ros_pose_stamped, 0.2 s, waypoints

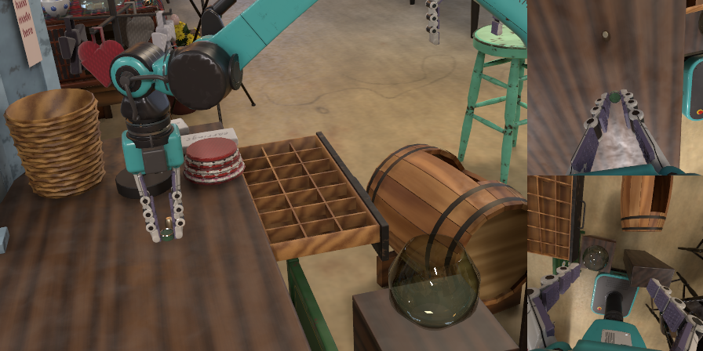R 601 120 883, 0 0 -100, 0 -100 0, 116. L 336 743 740, 0 1 -100, 0 -100 -1, 20. Camera -592 728 1285, 88 -14 -46, -20 -98 -9
right_pose: {position: {x: 0.6007, y: 0.1202, z: 0.8828}, orientation: {x: 1.000, y: 0.000, z: -0.001, w: 0.001}}
right_gripper: {position: 0.1160}
left_pose: {position: {x: 0.3361, y: 0.7427, z: 0.7400}, orientation: {x: -1.000, y: 0.000, z: 0.001, w: 0.005}}
left_gripper: {position: 0.0204}

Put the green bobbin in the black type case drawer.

right_pose: {position: {x: 0.6007, y: 0.1206, z: 0.8829}, orientation: {x: 1.000, y: 0.000, z: 0.000, w: 0.001}}
left_pose: {position: {x: 0.3741, y: 0.6811, z: 0.7419}, orientation: {x: -1.000, y: 0.000, z: 0.000, w: -0.002}}
left_gripper: {position: 0.0000}
